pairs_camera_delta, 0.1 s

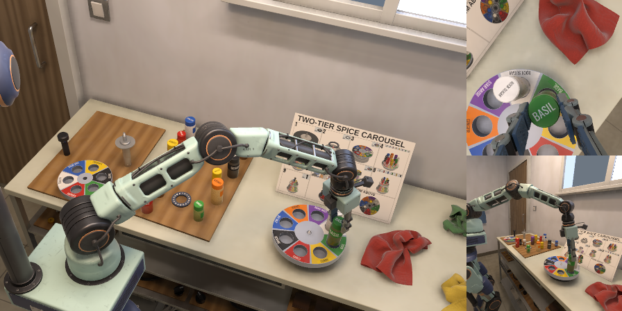R 325 203 1472, 13 63 77, 54 60 -59, 40. Base. Camera 1302, 6 -73 -68

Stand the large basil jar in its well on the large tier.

position x=+1 y=+4 z=+5 grip=-8 | base forward=+0 left=+0 turn_left=+0.0
